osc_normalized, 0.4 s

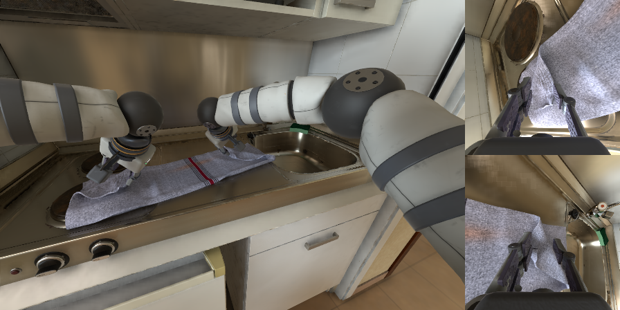R 658 -200 958, 64 -38 -66, 16 -78 61, 40. L 553 119 968, 54 42 -73, -29 -72 -63, 40. Camera 132 -30 1198, 84 -29 -45, -33 -94 0

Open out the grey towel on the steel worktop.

[-0.005, -0.033, 0.095, 0.574, 0.079, 0.013, 0.34, 0.023, 0.046, 0.086, -0.390, 0.238, 0.029, 0.34]
